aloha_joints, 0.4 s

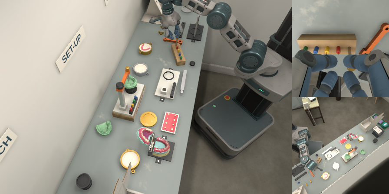R joints 10 53 47 38 -30 110 128, 418 -412 143, -26 12 -96, -92 -34 20, 21, tips 0 -20 157, 20 0 157, 0 20 157, -20 0 157. Torso joints 522. Base. Camera 1119 330 947, -33 -48 -82, -82 57 0
[0.167, 0.916, 0.820, 0.670, -0.515, 1.927, 2.228, 0.13, 0.000, -0.020, 0.157, 0.020, 0.000, 0.157, 0.000, 0.020, 0.157, -0.020, 0.000, 0.157, 0.522, 0.000, 0.000, 0.000]

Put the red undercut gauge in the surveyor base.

[-0.062, 1.245, 0.931, 0.672, -0.804, 1.836, 2.417, 0.14, 0.000, -0.020, 0.157, 0.020, 0.000, 0.157, 0.000, 0.020, 0.157, -0.020, 0.000, 0.157, 0.522, 0.000, 0.000, 0.000]
